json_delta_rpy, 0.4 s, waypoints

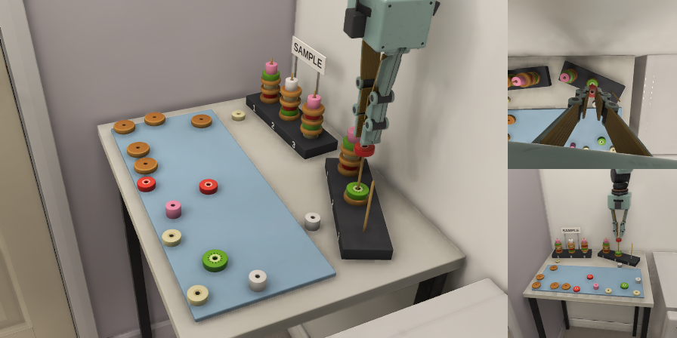R 332 -877 178, 0 0 -100, -98 18 0, 16. Camera -300 -356 659, 73 -36 -58, -42 -91 2

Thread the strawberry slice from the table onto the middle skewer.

{"arm": {"position": {"x": -0.1, "y": 0.2, "z": -59.8}}}
